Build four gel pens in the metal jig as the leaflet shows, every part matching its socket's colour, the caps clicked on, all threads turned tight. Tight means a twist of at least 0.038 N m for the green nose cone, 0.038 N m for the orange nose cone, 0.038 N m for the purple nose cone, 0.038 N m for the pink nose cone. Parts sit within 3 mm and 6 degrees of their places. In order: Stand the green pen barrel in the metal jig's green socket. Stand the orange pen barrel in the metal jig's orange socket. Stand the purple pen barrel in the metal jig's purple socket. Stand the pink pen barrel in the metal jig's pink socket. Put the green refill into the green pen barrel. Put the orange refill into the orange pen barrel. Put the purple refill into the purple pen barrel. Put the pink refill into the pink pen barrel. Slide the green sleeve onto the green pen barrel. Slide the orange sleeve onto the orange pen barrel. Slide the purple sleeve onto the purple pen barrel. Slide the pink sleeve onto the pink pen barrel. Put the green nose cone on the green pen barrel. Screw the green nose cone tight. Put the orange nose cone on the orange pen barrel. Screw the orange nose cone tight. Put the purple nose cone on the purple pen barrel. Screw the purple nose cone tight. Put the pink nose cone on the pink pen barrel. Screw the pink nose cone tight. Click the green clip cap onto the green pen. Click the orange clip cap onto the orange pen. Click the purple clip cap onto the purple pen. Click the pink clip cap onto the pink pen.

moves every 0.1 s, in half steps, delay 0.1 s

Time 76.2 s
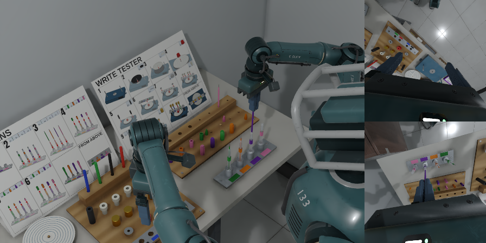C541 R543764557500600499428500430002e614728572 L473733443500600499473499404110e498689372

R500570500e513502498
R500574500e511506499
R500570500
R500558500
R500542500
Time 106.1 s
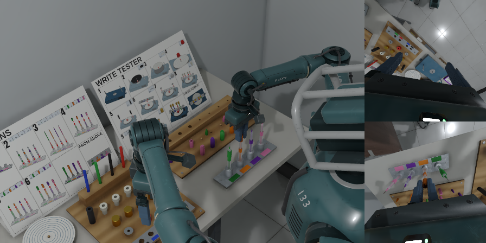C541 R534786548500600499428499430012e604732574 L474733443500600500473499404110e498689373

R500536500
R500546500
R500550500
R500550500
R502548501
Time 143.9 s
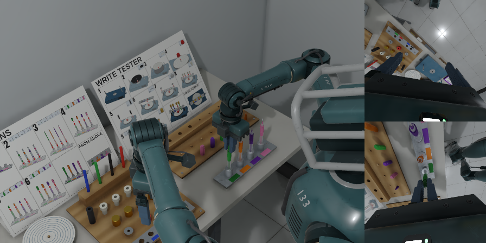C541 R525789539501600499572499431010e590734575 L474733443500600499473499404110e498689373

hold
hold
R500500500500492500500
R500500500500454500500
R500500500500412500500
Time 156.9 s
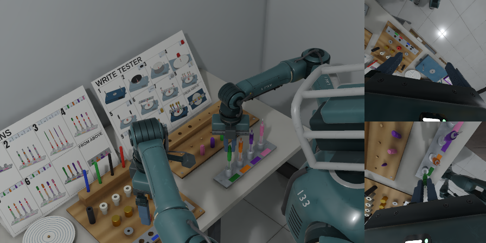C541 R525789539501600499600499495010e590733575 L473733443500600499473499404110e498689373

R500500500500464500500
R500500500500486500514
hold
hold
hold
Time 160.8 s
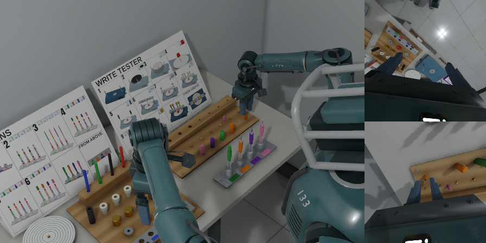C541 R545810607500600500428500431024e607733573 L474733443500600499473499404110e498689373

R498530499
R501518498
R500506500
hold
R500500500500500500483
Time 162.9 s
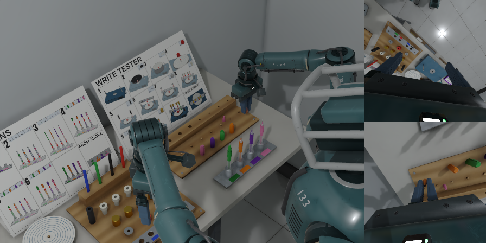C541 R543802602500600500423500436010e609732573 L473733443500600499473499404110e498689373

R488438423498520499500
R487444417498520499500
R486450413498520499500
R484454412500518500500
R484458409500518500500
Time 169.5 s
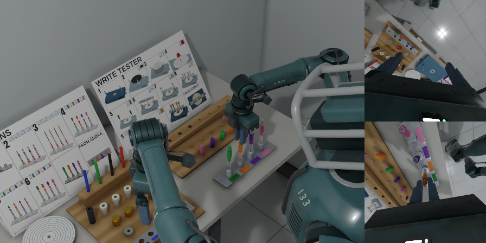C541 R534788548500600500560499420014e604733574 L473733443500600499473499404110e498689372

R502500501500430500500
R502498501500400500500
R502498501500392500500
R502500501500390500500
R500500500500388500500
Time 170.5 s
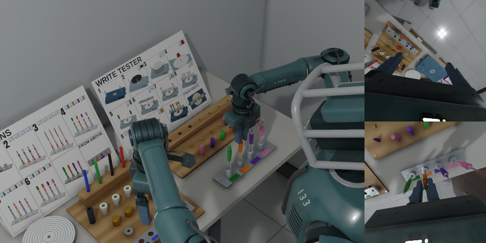C541 R534788548501600500573500569014e604733574 L474733443500600499473499404110e498689372

R500500500500390500500
R500500500500388500500
R500500500500388500500
R500500500500388500500
R500500500500388500500
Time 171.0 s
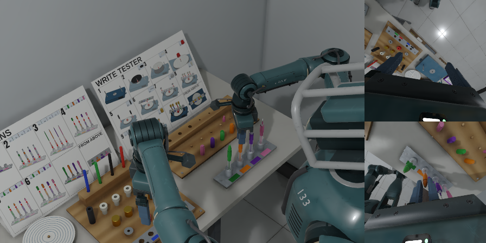C541 R534788548500600499478501598014e604733574 L473733443500600499473499404110e498689372

R500500500500390500500
R500500500500388500500
R500500500500388500500
R500500500500388500500
R500500500500390500500
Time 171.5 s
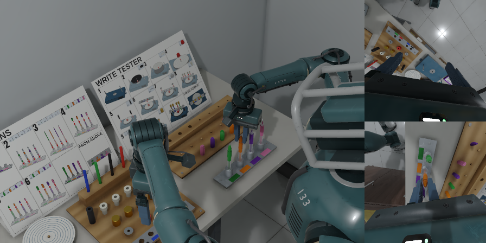C541 R534788548500600499405500530014e605733574 L474733443500600499473499404110e498689372

R500500500501390498500
R500500500501388498500
R500500500500388500500
R502500501500390500500
R502500501500388500500
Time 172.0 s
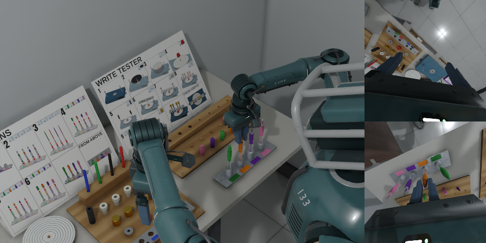C541 R534788548500600499425500434014e604733574 L473733443500600499473499404110e498689372

R500500500500388500500
R500500500500388500500
R500500500500414500493
R500500500500458500500
hold
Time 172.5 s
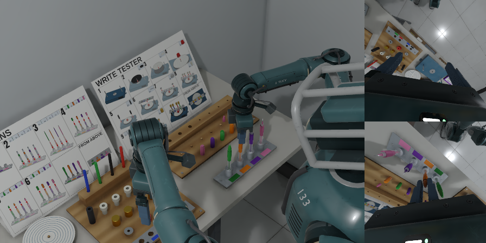C541 R534788548500600499513499401011e605733574 L474733443500600499473499404110e498689372

hold
R498500499500526500496
R500500500500570500500
R500500500500600500500e499494502
R500500500500610500500
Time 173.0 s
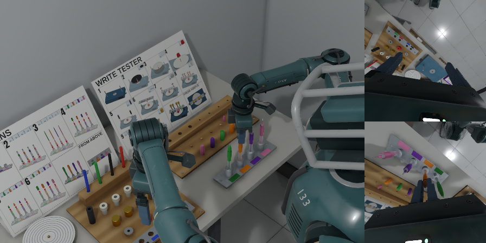C541 R534788548500600499494499400010e605733574 L474733443500600499473499404110e498689372

R500500500500610500500
R500500500500612500500
R500500500500612500500
R500500500500612500500
R500500500500612500500
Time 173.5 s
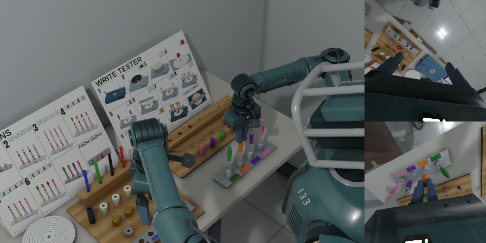C541 R534788548501600499412500453010e604733574 L474733443500600499473499404110e498688372

R500500500500610500500
R500500500500610500500
R500502500500612500500
R500502500500612500500
R502500501500612500500
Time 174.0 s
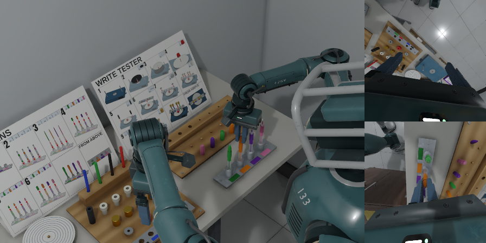C541 R534788548501600499415501552010e604733574 L473733443500600499473499404110e498688372

R502500501500610500500
R500500500500610500500
R500500500500610500500
R500500500500610500500
R500500500500612500500
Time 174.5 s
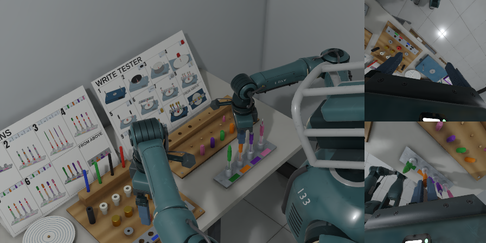C541 R534788548501600499501501600010e604733574 L473733443500600499473499404110e498688372

R500500500500612500500
R500500500500610500500
R500500500500610500500
R500502500500610500500
R500502500500612500500
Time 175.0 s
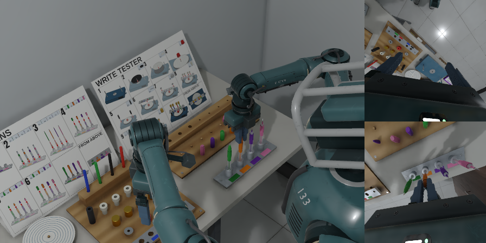C541 R534788548500600499587500550010e605733574 L474733443500600499473499404110e498688372

R500500500500612500500
R500500500500610500500
R500502500500610500500
R500502500500612500500e499494502 Le502500501
R500500500500586500500
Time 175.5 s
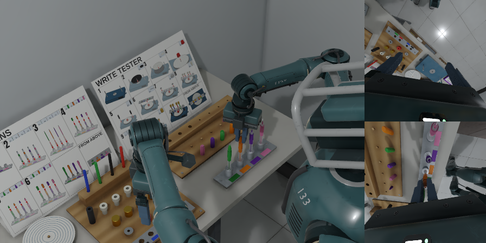C541 R534788548500600500587500451010e605734574 L474733443500600499473499404110e498688372

R500500500500542500500
hold
hold
R500500500500500500510
R500500500500500500505
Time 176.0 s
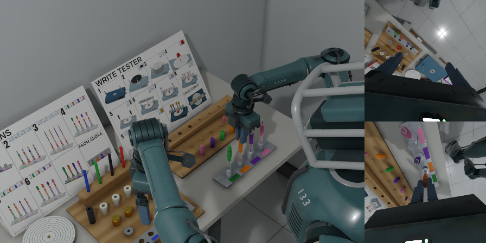C541 R534788548501600500561499421010e604733574 L474733443500600499473499404110e498688372

R500500500500492500500
R500500500500454500500
R500500500500414500500
R500500500500394500500
R500500500500390500500
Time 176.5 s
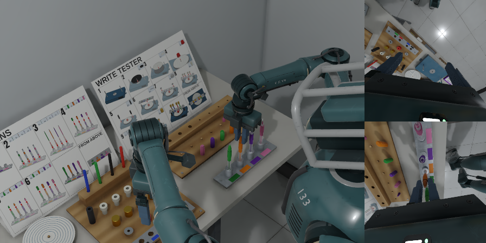C541 R534788548500600500584499445015e604733574 L474733443500600499473499404110e498688372

R500500500500390500500
R500500500500390500500
R500500500500388500500
R500500500500390500500
R500500500500390500500
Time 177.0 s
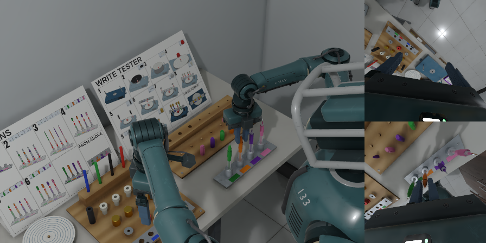C541 R534788548500600499590500544015e605733574 L474733443500600499473499404110e498688372

R500500500500388500500
R500500500500388500500
R500500500500388500500
R500500500500390500500
R500500500500390500500
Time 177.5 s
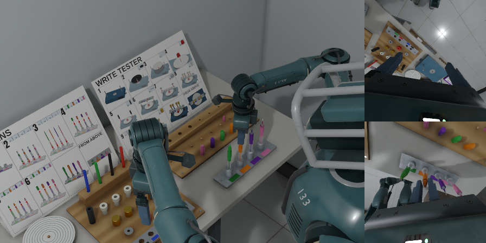C541 R534788548500600499508501600015e605733574 L474733443500600499473499404110e498688372

R500500500500390500500
R500500500500390500500
R500500500500390500500
R500500500500390500500
R500500500500390500500
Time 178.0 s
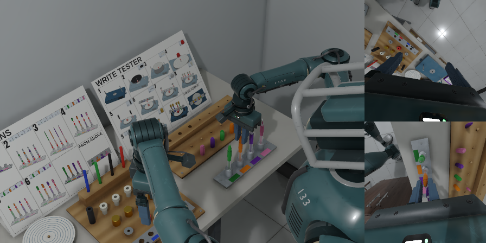C541 R534788548501600499419501558015e605733574 L474733443500600499473499404110e498688372

R500500500500388500500
R500500500500388500500
R500500500500390500500
R500500500500390500500
R500500500500390500500
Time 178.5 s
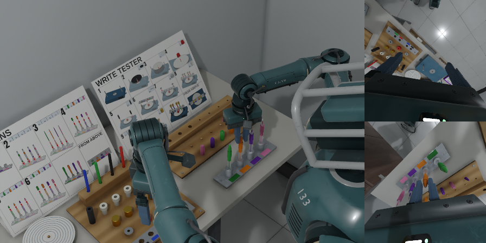C541 R534788548501600499408500460015e605733574 L474733443500600499473499404110e498688372

R500500500500390500500
R500500500500390500500
R500502500500388500500
R500502500500396500492
R499500502500436500500
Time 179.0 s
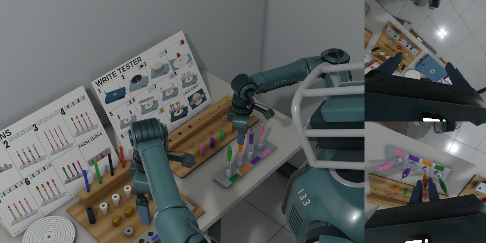C541 R534788548501600499488499401015e605733574 L474733443500600499473499404110e498688372

R499498502500476500500
R500500500
R500500500502508501500
R500500500500548500496
R500500500500588500500e500492500 Le502500501
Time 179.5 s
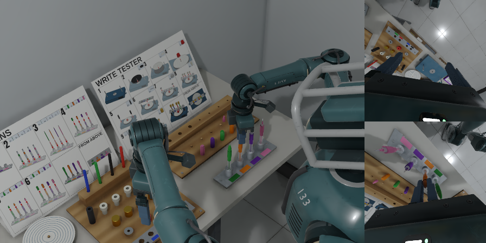C541 R534788548500600499515499401010e605734574 L474733443500600499473499404110e498688372

R500500500500606500500
R500500500500614500500
R500500500500612500500
R500500500500610500500
R500500500500612500500
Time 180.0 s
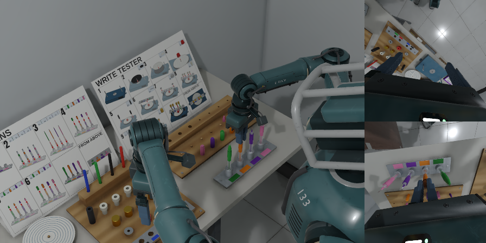C541 R534788548501600499429500429010e604733574 L473733443500600499473499404110e498688372

R500500500500610500500
R500500500500610500500
R500500500500610500500
R500500500500610500500
R500500500500612500500
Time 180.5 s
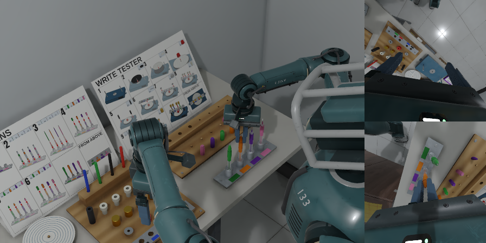C541 R534788548501600499403501524010e604733574 L473733443500600499473499404110e498688372

R500500500500612500500
R500500500500612500500
R500500500500612500500
R500500500500610500500
R500500500500610500500
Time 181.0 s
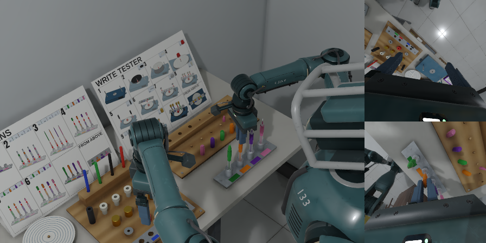C541 R534789548500600499472501596010e604733574 L473733443500600499473499404110e498688372

R500500500500610500500
R500500500500610500500
R500500500500610500500
R501500498500610500500
R500500500500612500500
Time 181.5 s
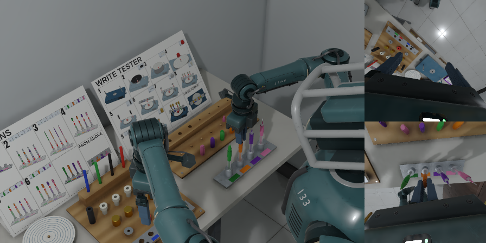C541 R534789548500600499568500573010e604733574 L474733443500600499473499404110e498688372

R500500500500612500500
R500500500500610500500
R500500500500612500500
R500500500500610500500
R500500500500610500500
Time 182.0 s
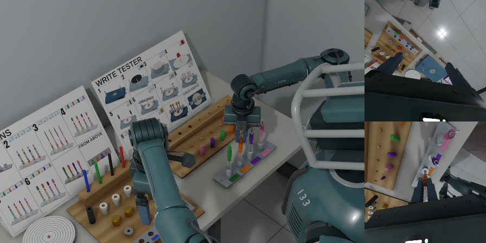C541 R534789548501600499598499478010e604734574 L474733443500600499473499404110e498688372

R500502500500604500500
R500500500500566500500
R500500500500524500500
hold
hold
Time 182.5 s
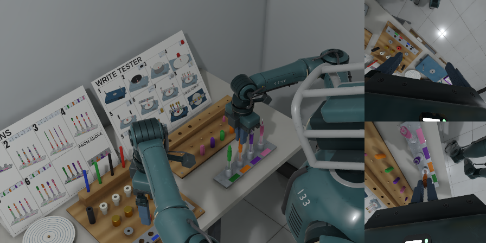C541 R534789548501600499561499420010e604734574 L473733443500600499473499404110e498688372

R500500500500500500510
R500500500500500500505
hold
hold
R500500500500492500500
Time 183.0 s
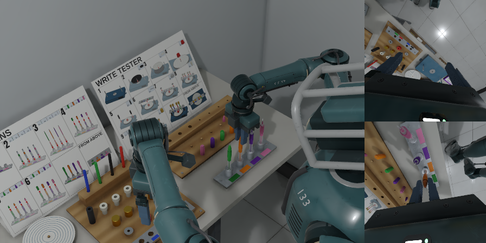C541 R534789548501600499560499420015e604734574 L473733443500600499473499404110e498688372

R500500500500452500500
R500500500500410500500
R500500500500392500500
R500500500500386500500
R500500500500386500500
